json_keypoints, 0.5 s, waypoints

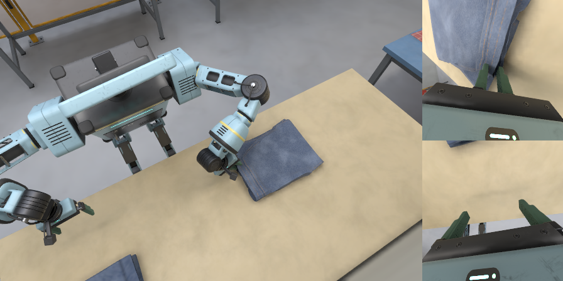R 401 -329 174, 0 6 -100, 2 -100 -6, 110. L 457 305 45, 4 61 -79, -4 -79 -61, 20. Base. Camera 834 -3 1058, -46 23 -86, 50 87 -3
{"right": {"points": [400.5, -336.6, 293.8, 399.7, -264.1, 178.2, 402.1, -393.8, 169.9]}, "left": {"points": [451.6, 231.4, 140.1, 455.9, 289.4, 33.3, 457.5, 320.6, 57.6]}, "base": [0.0, 0.0, 0.000]}

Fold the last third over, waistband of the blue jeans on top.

{"right": {"points": [400.6, -336.4, 293.8, 399.8, -263.9, 178.2, 402.2, -393.6, 169.9]}, "left": {"points": [450.9, 218.0, 162.6, 454.7, 262.9, 48.4, 456.9, 305.7, 76.9]}, "base": [0.0, 0.1, 0.000]}
